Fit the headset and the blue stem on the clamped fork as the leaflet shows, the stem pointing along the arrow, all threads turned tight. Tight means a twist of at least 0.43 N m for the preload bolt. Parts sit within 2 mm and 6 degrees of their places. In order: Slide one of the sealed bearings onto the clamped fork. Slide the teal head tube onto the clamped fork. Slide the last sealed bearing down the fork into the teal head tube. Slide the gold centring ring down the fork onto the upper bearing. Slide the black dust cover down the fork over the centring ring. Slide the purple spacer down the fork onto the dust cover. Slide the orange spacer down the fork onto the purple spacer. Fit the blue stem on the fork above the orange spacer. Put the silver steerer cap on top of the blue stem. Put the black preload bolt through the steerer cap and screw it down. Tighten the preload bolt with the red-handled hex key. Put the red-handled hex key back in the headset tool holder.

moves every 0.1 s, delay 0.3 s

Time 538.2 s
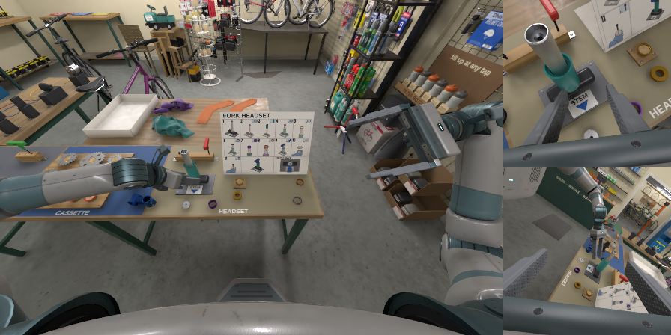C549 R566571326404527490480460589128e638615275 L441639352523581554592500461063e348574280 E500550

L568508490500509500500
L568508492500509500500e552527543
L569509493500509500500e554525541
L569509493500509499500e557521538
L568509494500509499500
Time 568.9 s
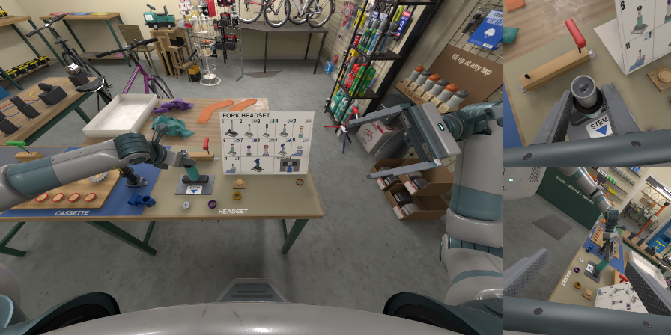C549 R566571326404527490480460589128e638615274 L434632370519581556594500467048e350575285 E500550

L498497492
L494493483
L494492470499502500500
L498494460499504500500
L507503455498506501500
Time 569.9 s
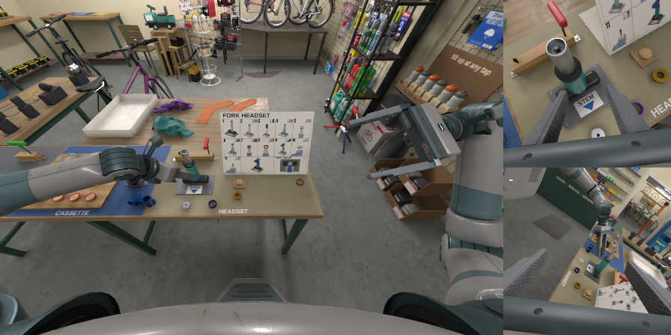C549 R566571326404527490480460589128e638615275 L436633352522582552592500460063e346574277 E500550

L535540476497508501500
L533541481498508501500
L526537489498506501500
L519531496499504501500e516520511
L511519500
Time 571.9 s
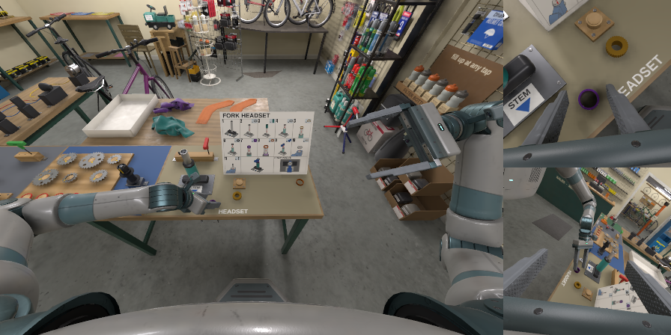C549 R566571326404527490480460589128e638615274 L458661339528586543584500445063e358594286 E500550

L500507500
hold
hold
hold
L500499499500500500461
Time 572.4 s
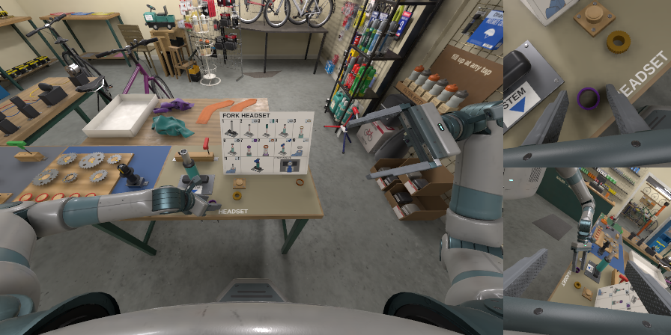C549 R566571326404527490480460589128e638615274 L458665339528586543584500445063e359596285 E500550

hold
hold
hold
L499492500
L497479501500499500500
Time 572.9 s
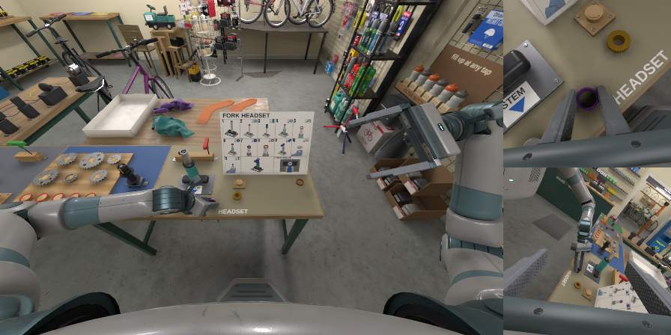C549 R566571326404527490480460589128e638615274 L459666339528586543584500445035e359597285 E500550

L494463505500498500500
L490450511500496500500e492473510
L487442516500495500500e491466512
L485438519500495500500e491463512
L484437520500495500500e492464510
L483438521500495500500e492465508
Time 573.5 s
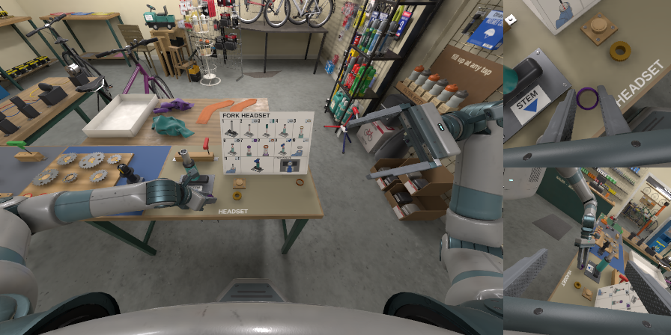C549 R566571326404527490480460589128e638615275 L457655341527586544585500447035e358591287 E500550

L482438521500494500500e493466507
L481439523500494500500e495466507
L479441525500494500500
L476445529500495500500
L474458532500495500500
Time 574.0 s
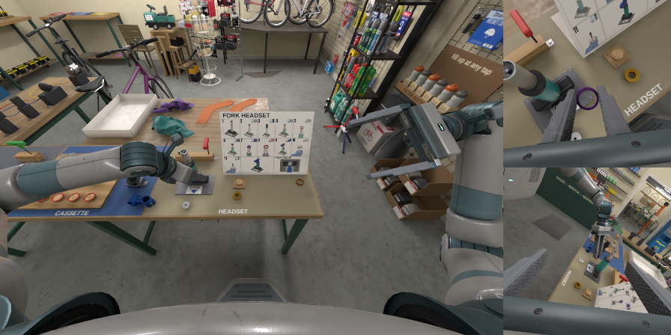C549 R566571326404527490480460589128e638615274 L450628350524586546589500454035e354575291 E500550

L472477534500495500500
L475497531501496500500
L480512524
L487515515
L493510507
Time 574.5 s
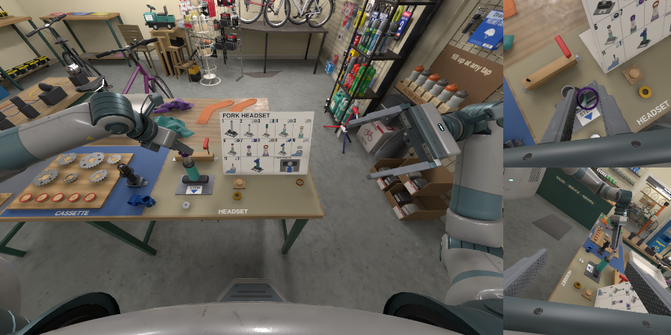C549 R566571326404527491480460589128e638615274 L439607363520586547592499461035e352564292 E500550

hold
L500500499
hold
hold
hold
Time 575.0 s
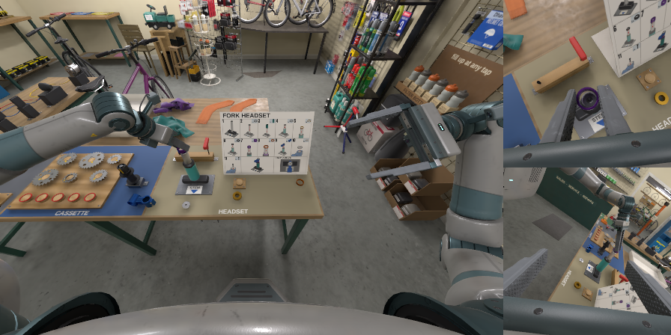C549 R566571326404527490480460589128e638615274 L434611370519586548593500463035e351566290 E500550

hold
hold
L501499498
hold
hold
L500499499
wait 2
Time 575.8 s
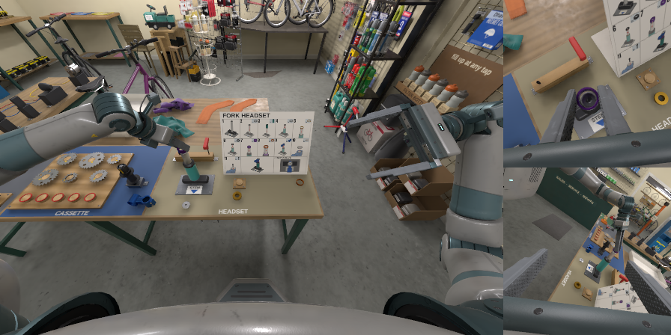C549 R566571326404527490480460589128e638615274 L434612370519586548593500463035e351566290 E500550

L499501499
L499503499
L499505499
L500505499
L500505499
L500505499
L500505499
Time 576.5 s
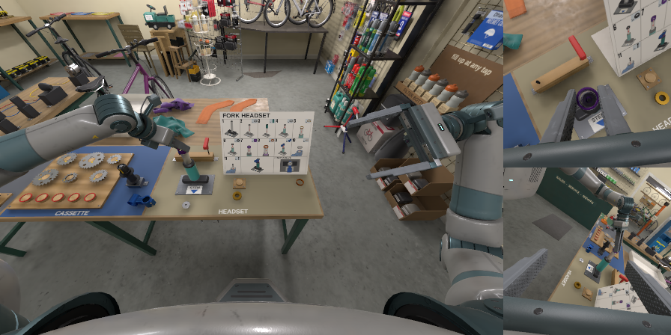C549 R566571326404527490480460589128e638615274 L434613370519586548593500463035e351567290 E500550

L500506499
L500505499
L500505499
L500505499
L500505499
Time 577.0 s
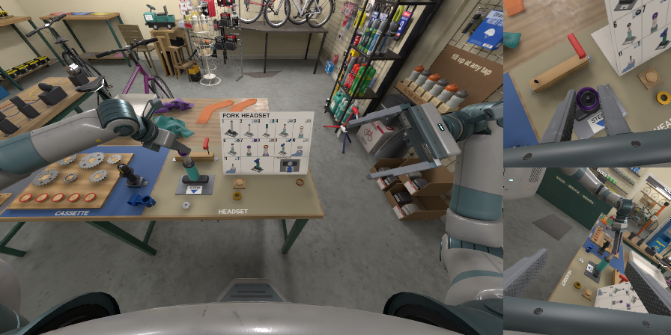C549 R566571326404527490480460589128e638615274 L434616370519586548593500463035e351568290 E500550

hold
hold
hold
hold
L499511498e501502500
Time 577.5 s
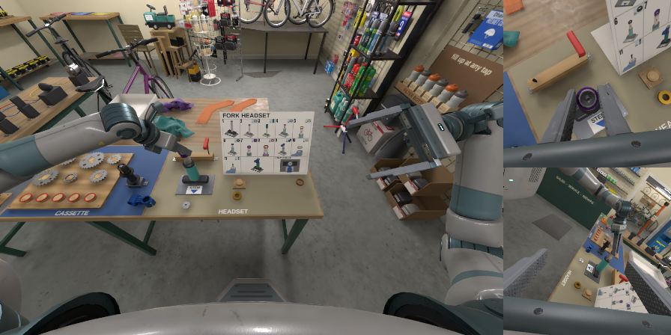C549 R566571326404527490480460589128e638615274 L434618370519586548593500463035e352569290 E500550

L499522498e501506499
L499526499
L499523499
L500517499
L500513499
hold
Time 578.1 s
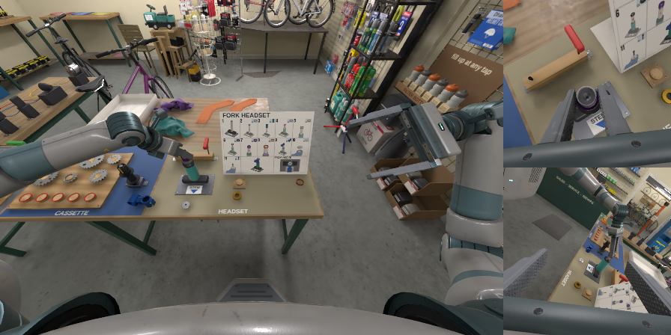C549 R566571326404527490480460589128e638615274 L434624370519586548593500463035e351570289 E500550

hold
hold
hold
L500499499500500500500
hold
hold
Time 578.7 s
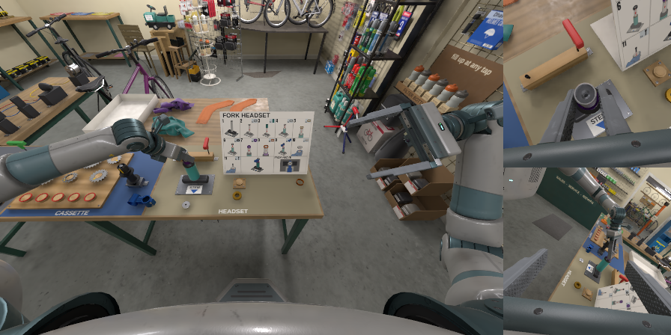C549 R566571326404527490480460589128e638615275 L434628370519585548593500463035e352573289 E500550

hold
L500499499500500500514
hold
hold
hold
L498500494
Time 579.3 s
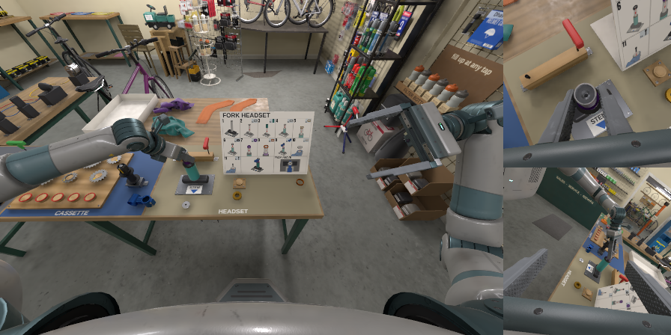C549 R566571326404527490480460589128e638615275 L434628370519586548593500463049e352573289 E500550

L493500482
L491501468500501500500
L496501455501503500500
L508503451501505499500
L529507457501506499500
L547510470501506499503e516518521
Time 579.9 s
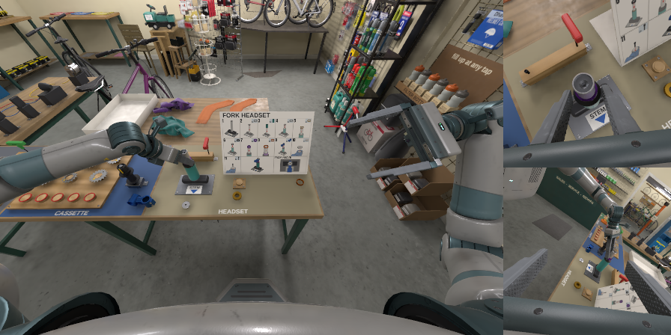C549 R566571325404527490480460589128e638615274 L432629365519586548593500463049e349572284 E500550

L560512483501506499500e529525539
L565512492501507499500
L567512498501507499500
L566512501501507499500
L566513504501506499500e552528545
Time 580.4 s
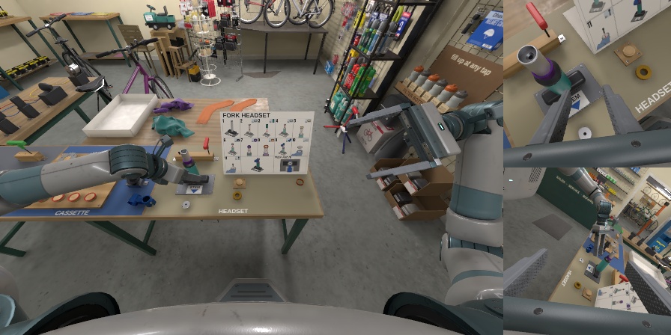C549 R566571326404527490480460589128e638615275 L446632350524584548590500456052e351577286 E500550

L565513506501506499500e553525541
L565512508502507499500e555521538
L565512509502507499500
L565512510502507499500
L565512511501507499500
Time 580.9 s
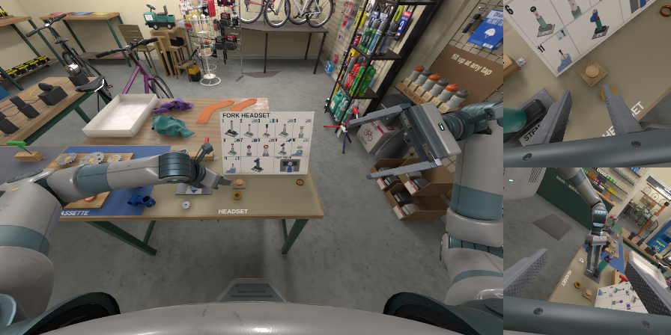C549 R566571326404527490480460589128e638615275 L475638351529583547585500447052e372590306 E500550

L564512511501507499500e555514524
L564512511501506498500e555512521
L564513511502506498500e554510518
L563514511502506498500
L563514511502507499500
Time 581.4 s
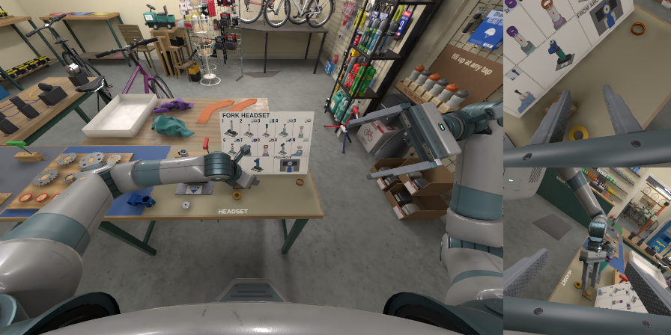C549 R566571325404527490480460589128e638615274 L504644356535583544579500438052e396598319 E500550

L562515511502507499500
L563516512501507498500
L561517512501506498500
L559519513501506498500e552504502
L552519512502505498500e547502501
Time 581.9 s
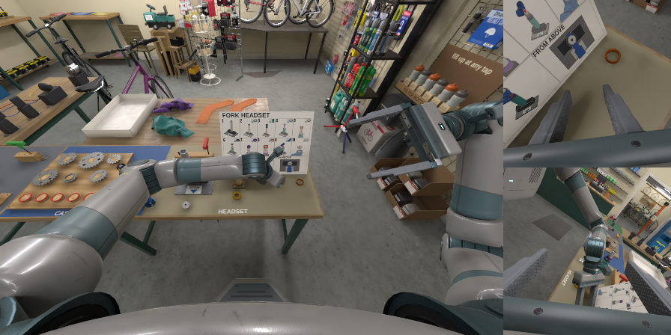C549 R566571325404527490480460589128e638615274 L532651362540581542572500431052e421603326 E500550

L539519511502504499500e537502499
L525515508
L511508504
L503503501
L500500500500500499500
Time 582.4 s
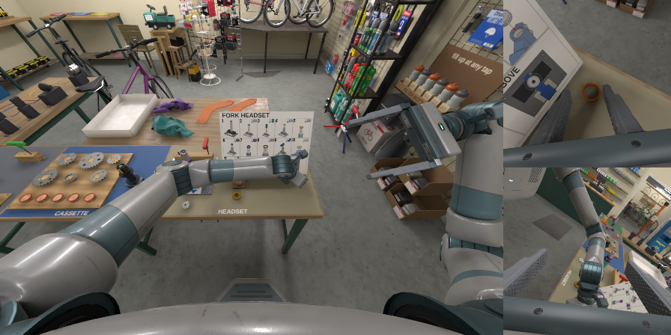C549 R566571325404527490480460589128e637615274 L557660368545580540566500425052e442605327 E500550

L499499499
hold
hold
hold
L498499500
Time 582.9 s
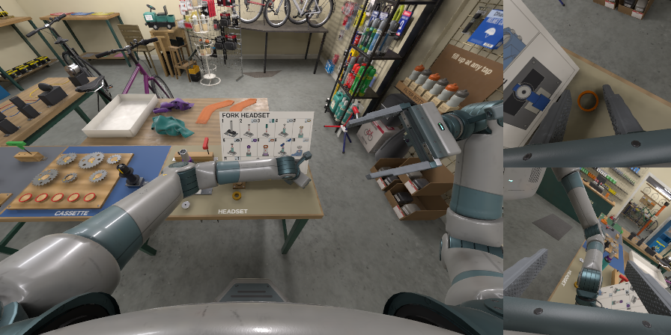C549 R566571325404527490480460589128e637615274 L560662369546579540565500424052e446606326 E500550

L497499500
hold
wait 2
L500504499
L500510499
L500510499
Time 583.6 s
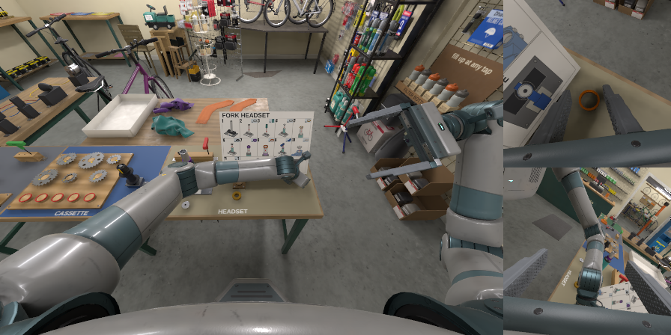C549 R566571325404527490480460589128e637615274 L560662369546579540565500424052e445606326 E500550

hold
L500500498501501499500
hold
L499499499501500500472
L499499499500500500500
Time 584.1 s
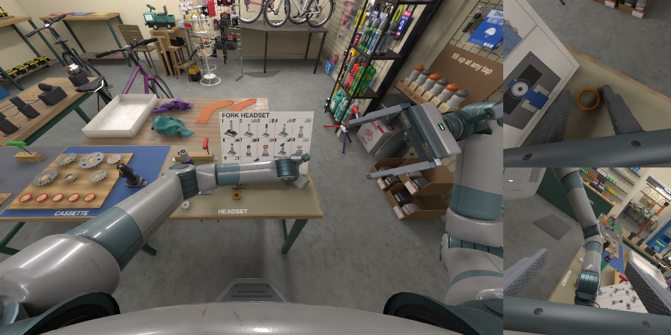C549 R566571325404527490480460589128e637615274 L560665369546579540565500424052e445607325 E500550

L499499499
hold
L497492499500499500500
L494479500500498500500
L485466500500497500500
L470458500500495500500
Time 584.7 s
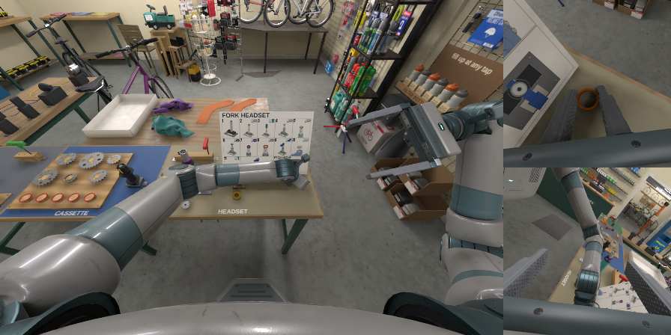C549 R566571325404527490480460589128e637615274 L560665369547579540565500424035e445607325 E500550

L456456500500494500500
L447458500500493500500
L442462500500493500500e454482505
L440465501500492500500e452481503
L439468501500492500500
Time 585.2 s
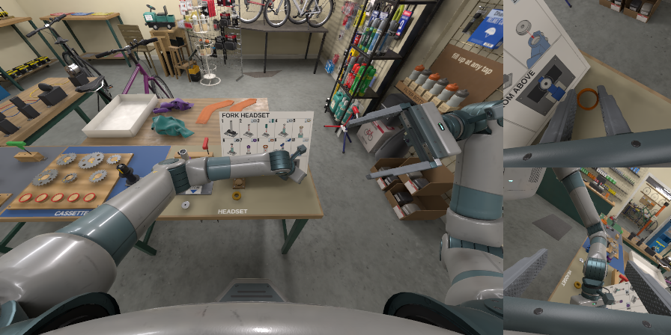C549 R566571325404527490480460589128e637615274 L551652369544579542569500428035e437603328 E500550

L438470500499492501500
L437471500500493501500
L436471500500493500500
L436472500500492500500
L435473500499492500500e449480486
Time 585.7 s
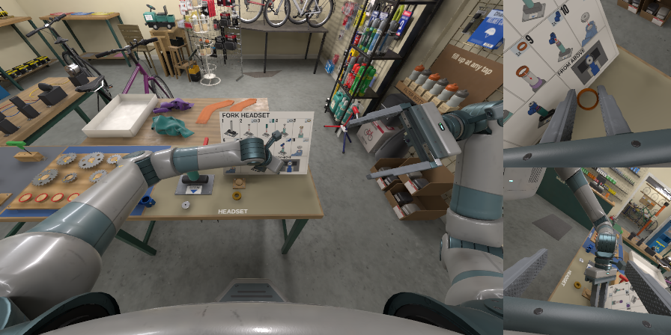C549 R566571325404527490480460589128e637615274 L526637370539579547577500436035e416595328 E500550

L436474501500492500500e450478484
L436475500500493501500e449478481
L435476500500493500500e451479477
L435476500500492500500e451479474
L434477500500492500500
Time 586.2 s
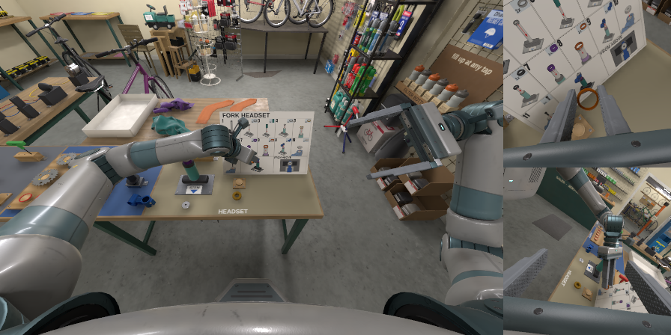C549 R566571325404527490480460589128e638615274 L498625370534579551584500445035e393588322 E500550

L434479500500492500500
L434481500500493501500
L433483500500493501500
L434486499499493500500e459480459
L434491499500492500500e462481457
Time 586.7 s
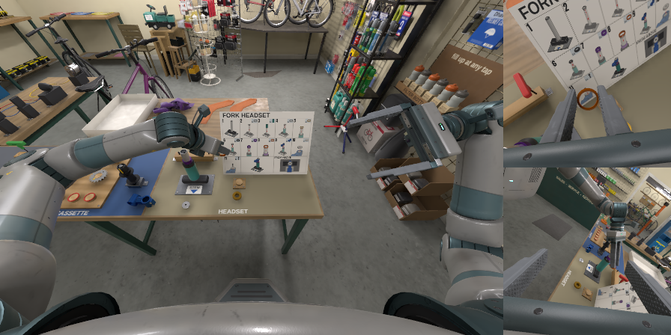C549 R566571325404527491480460589128e638615274 L470615370528579555589500455035e371579310 E500550

L442497500500493500500
L454502500
L470505500
L485504499
L495501499
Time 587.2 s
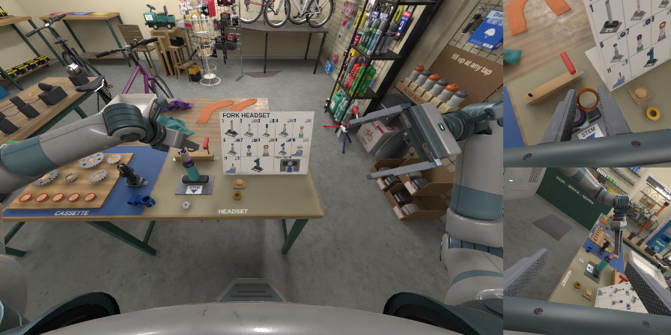C549 R566571326404527490480460589128e638615274 L441610370521579558594500465035e353571292 E500550

hold
hold
hold
hold
L501499499
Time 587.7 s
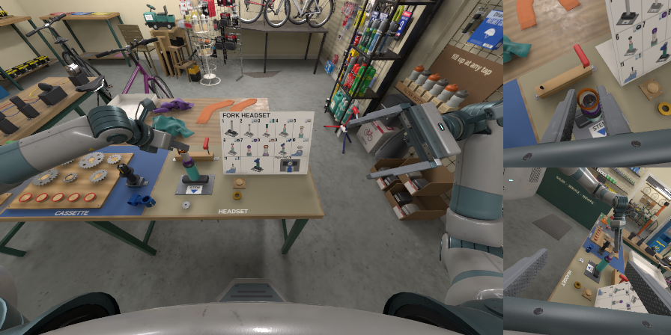C549 R566571326404527490480460589128e638615274 L433611370520579558594500467035e349570285 E500550

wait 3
L500500499
L500502498
L500504498
L500505498
L500506498
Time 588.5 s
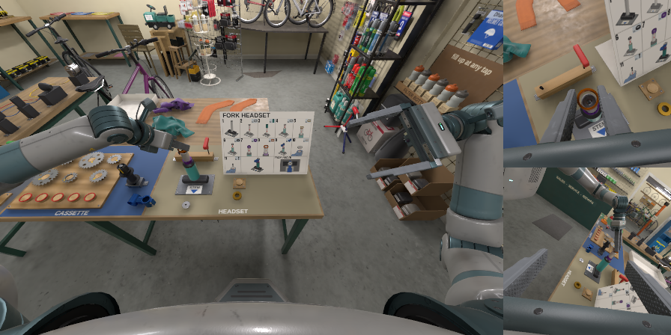C549 R566571326404527490480460589128e638615275 L434611370520579558594500467035e349570286 E500550

L500506498
L500506499
L499506499
L499506499
L500506499
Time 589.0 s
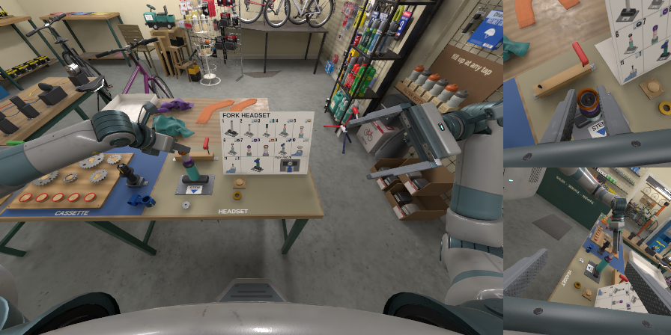C549 R566571326404527490480460589128e638615274 L434614370520579558594500467035e349571285 E500550

L500506498
L500506499
L500506499
L499506499
L500506499
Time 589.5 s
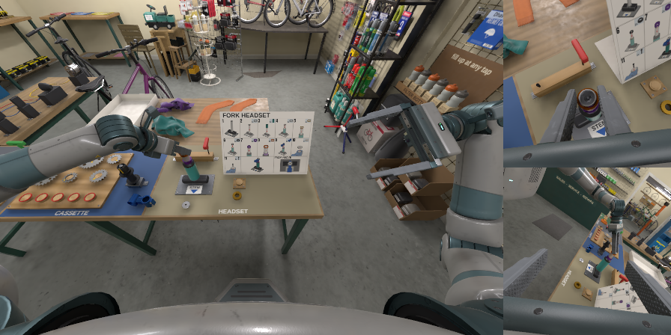C549 R566571326404527490480460589128e638615274 L434617370520579558594500467035e349572285 E500550

L500506499
L500506498
L500506498
L500506499
L499506499
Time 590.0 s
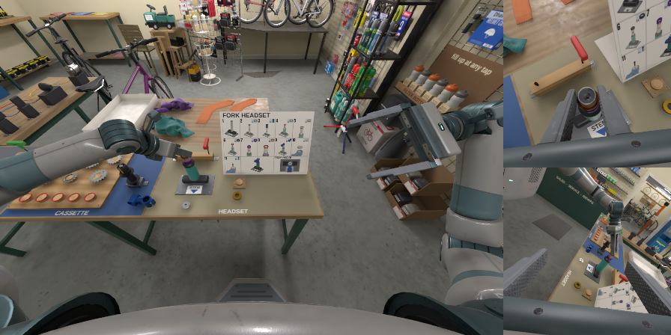C549 R566571326404527490480460589128e638615275 L434620370520579558594500467035e350574284 E500550

L499506499
L500506499
L500506498
L500506498
L500506499
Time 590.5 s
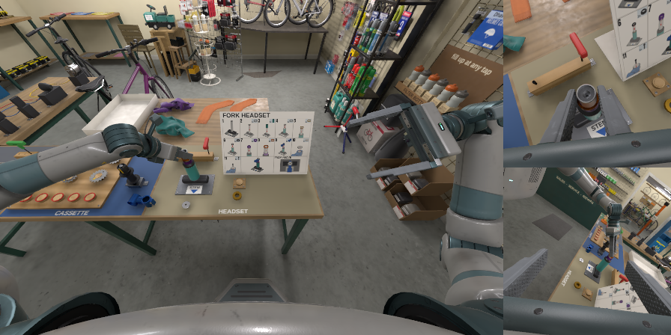C549 R566571326404527490480460589128e638615275 L434623370520579558594500467035e350575284 E500550

hold
hold
L499505499
hold
L499500499
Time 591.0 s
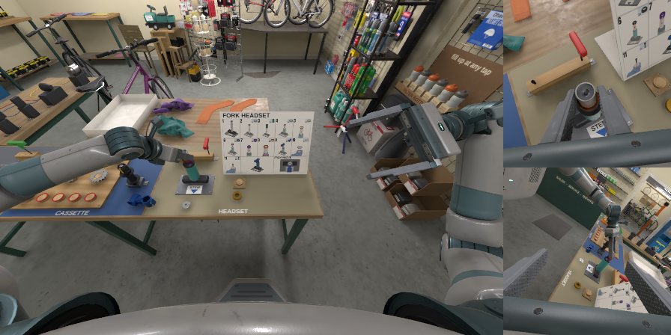C549 R566571326404527491480460589128e638615275 L434624371520578559594500467035e350576284 E500550

hold
hold
hold
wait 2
L500500499500500500514
hold
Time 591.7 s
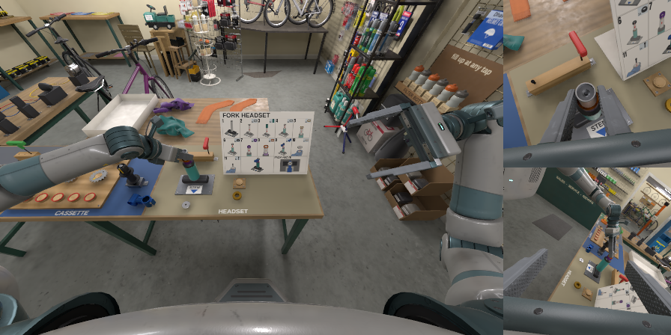C549 R566571326404527490480460589128e638615275 L434624370521579558594500467035e350576283 E500550

hold
hold
L498498494
L492498483
L485500472497505502500
L478505463492516504500
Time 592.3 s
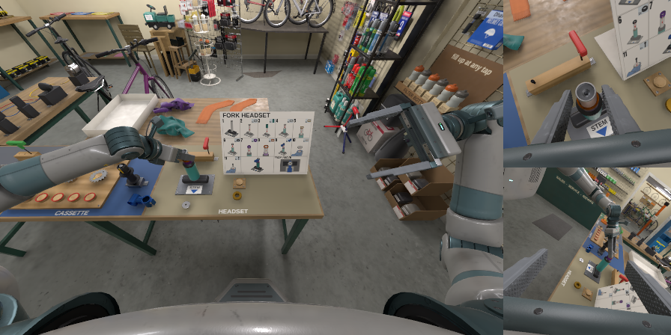C549 R566571326404527490480460589128e638615274 L434625370521579558594500467049e350576283 E500550

L472510461488527507500
L467515463486533508500
L464518467486535510515
L461521471487536512500
L459523474488537514500
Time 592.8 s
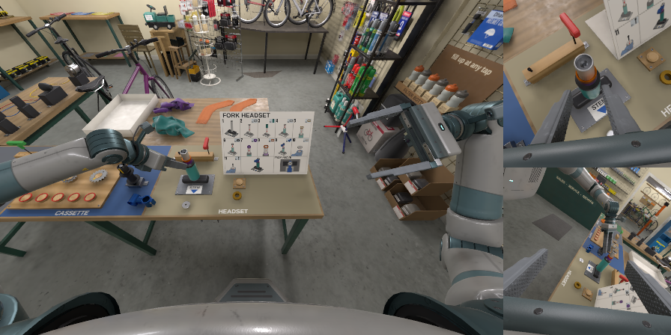C549 R566571326404527490480460589128e638615275 L427626359525584548588501452049e344570273 E500550

L457524477490536515500
L457526480492536516500
L457528482493536517500
L458530484495536518500
L460531486497535518500
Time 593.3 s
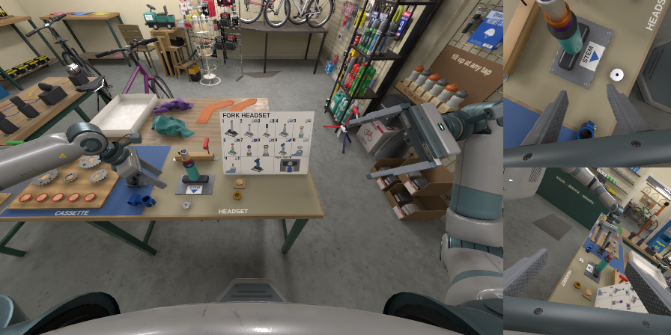C549 R566571326404527490480460589128e638615275 L410636346526595516550501414064e341565268 E500550

L466531488499530516500e502504504
L476528492500520511500
L486522495500510506500
L494513497500504502500
hold
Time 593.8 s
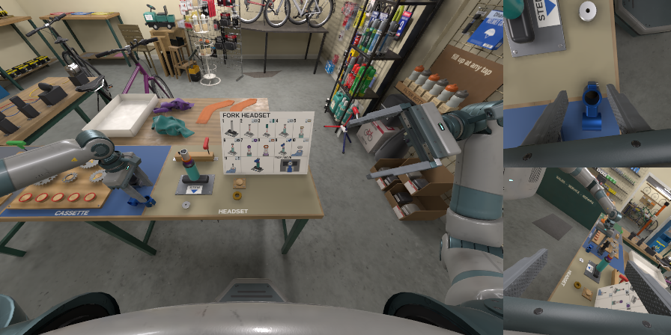C549 R566571326404527490480460589128e638615275 L392650340505600500499500400064e342567270 E500550

hold
hold
L500507499
L499515499
L499521499
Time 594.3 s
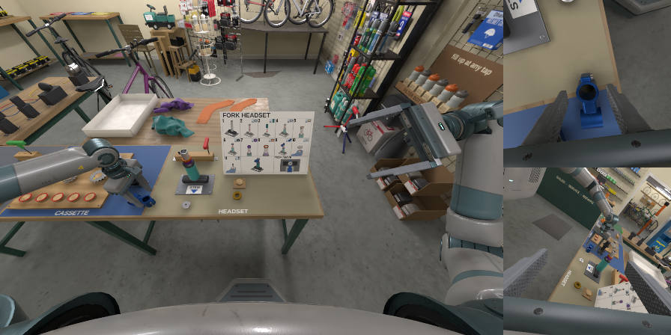C549 R566571326404527490480460589128e638615275 L388655338500600500490500401064e342568270 E500550

L499520499
L499514499
L500506498500501500464
L500501498
hold
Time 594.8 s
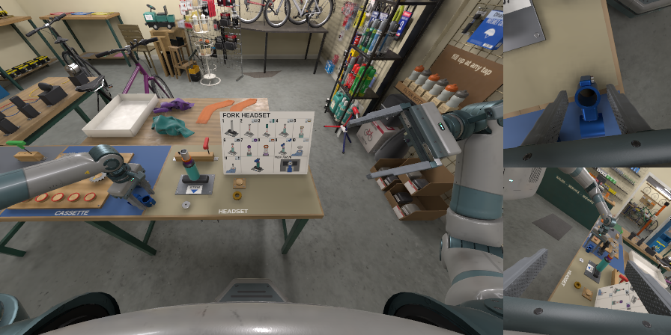C549 R566571326404527490480460589128e638615275 L388662339500600500490500401064e343571270 E500550

hold
L500497499
L501486500501499500500
L502473501501496500500
L508459504500486500500
L514450508500474500500
